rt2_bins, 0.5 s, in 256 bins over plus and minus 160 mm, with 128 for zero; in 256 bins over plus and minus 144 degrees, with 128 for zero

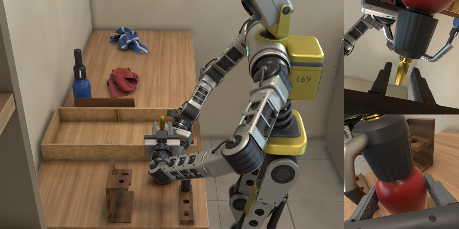R 384 175 94, 40 84 -36, 90 -43 0, 79. L 382 184 229, 8 -99 10, 100 9 0, 36. Base. Camera 241 1470 1070, 7 -85 -52, -100 -9 0

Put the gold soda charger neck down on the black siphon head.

0 128 128 128 128 128 128 93 83 157 147 128 124 116 144 128 128 128
